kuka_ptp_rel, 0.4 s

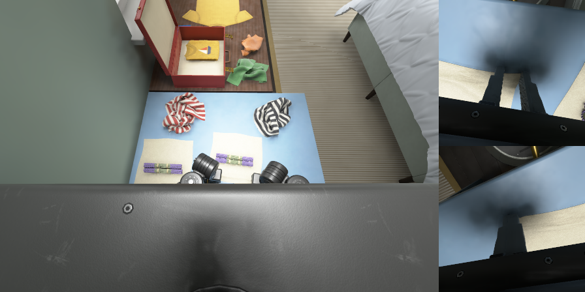R joints -17 5 -9 106 -42 -87 62, 269 -183 813, 1 0 -100, 17 98 1, 0. L joints -2 3 -47 94 16 -90 24, 299 47 813, 1 0 -100, 13 99 0, 24. Torso joints 946. Base. Head 0 66. Camera 109 0 1618, 41 0 -91, 0 -100 0

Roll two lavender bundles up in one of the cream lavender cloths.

R: PTP_REL {A1 -0.31, A2 -2.12, A3 1.76, A4 1.58, A5 -1.08, A6 -2.11, A7 -2.21}
R: GRIP(13.0)
L: PTP_REL {A1 0.43, A2 0.26, A3 -0.50, A4 1.58, A5 0.18, A6 -1.71, A7 0.34}
L: GRIP(23.6)
